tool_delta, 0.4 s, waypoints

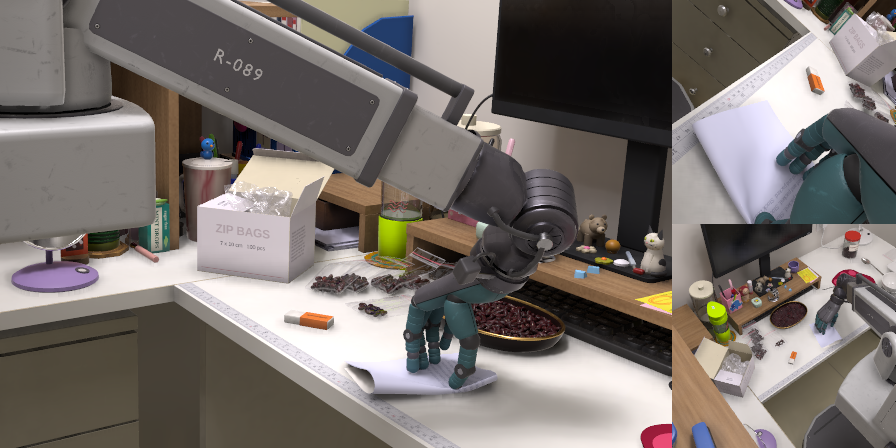R 129 423 1014, -2 100 -3, -62 1 79, 48, tips 16 19 121, 21 81 123, 4 83 123, -13 81 120, -28 83 106. Camera 1189, 1 25 97, 100 -4 0

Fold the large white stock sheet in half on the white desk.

R501495494500500500518t499487501i500502500m500507500r500503500l500502499
